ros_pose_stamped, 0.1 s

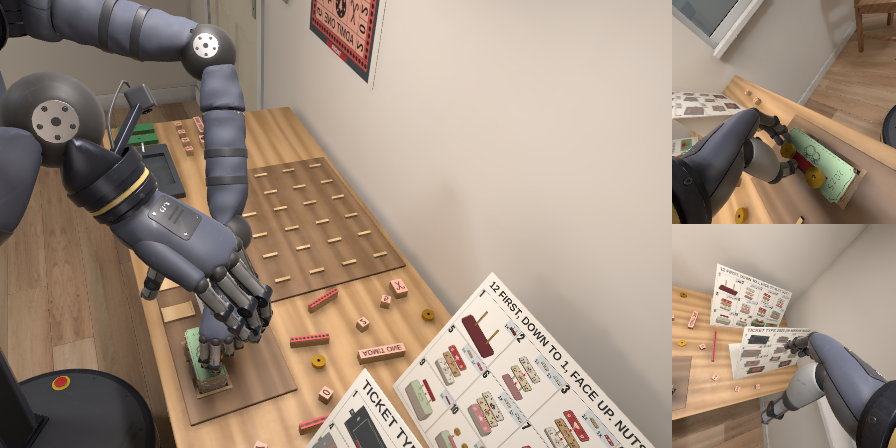R 572 -213 466, 0 0 -100, 100 0 0, 96, tips 15 -12 123, 21 106 124, 4 106 125, -13 107 122, -28 104 102. L 486 -3 76, 0 0 -100, -17 99 0, 30, tips 15 -24 124, 24 -70 126, 6 -69 125, -10 -42 60, -22 -40 54. Base. Camera 730 -554 882, -8 77 -64, 98 18 10
right_pose: {position: {x: 0.5720, y: -0.2131, z: 0.4662}, orientation: {x: -0.707, y: -0.707, z: 0.000, w: 0.000}}
right_gripper: {position: 0.0960}
right_thumb: {thumb_x: 0.0150, thumb_y: -0.0120, thumb_z: 0.1231}
right_index: {index_x: 0.0211, index_y: 0.1057, index_z: 0.1242}
right_middle: {middle_x: 0.0040, middle_y: 0.1063, middle_z: 0.1253}
right_ring: {ring_x: -0.0125, ring_y: 0.1067, ring_z: 0.1216}
right_little: {little_x: -0.0281, little_y: 0.1044, little_z: 0.1022}
left_pose: {position: {x: 0.4860, y: -0.0027, z: 0.0756}, orientation: {x: 0.083, y: -0.997, z: -0.001, w: 0.001}}
left_gripper: {position: 0.0303}
left_thumb: {thumb_x: 0.0149, thumb_y: -0.0243, thumb_z: 0.1244}
left_index: {index_x: 0.0239, index_y: -0.0696, index_z: 0.1256}
left_middle: {middle_x: 0.0058, middle_y: -0.0694, middle_z: 0.1249}
left_ring: {ring_x: -0.0100, ring_y: -0.0417, ring_z: 0.0598}
left_little: {little_x: -0.0216, little_y: -0.0400, little_z: 0.0541}
base: {forward: 0.0000, left: 0.0000, turn_left: 0.000}

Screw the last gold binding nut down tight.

right_pose: {position: {x: 0.5720, y: -0.2141, z: 0.4661}, orientation: {x: -0.707, y: -0.707, z: 0.000, w: 0.000}}
right_thumb: {thumb_x: 0.0149, thumb_y: -0.0120, thumb_z: 0.1231}
left_pose: {position: {x: 0.4873, y: -0.0039, z: 0.0759}, orientation: {x: 0.315, y: -0.949, z: 0.002, w: 0.002}}
left_gripper: {position: 0.0308}
left_thumb: {thumb_x: 0.0150, thumb_y: -0.0242, thumb_z: 0.1244}
left_index: {index_x: 0.0239, index_y: -0.0698, index_z: 0.1256}
left_middle: {middle_x: 0.0058, middle_y: -0.0690, middle_z: 0.1249}
left_ring: {ring_x: -0.0100, ring_y: -0.0390, ring_z: 0.0640}
left_little: {little_x: -0.0214, little_y: -0.0390, little_z: 0.0590}
base: {forward: 0.0000, left: 0.0001, turn_left: 0.000}
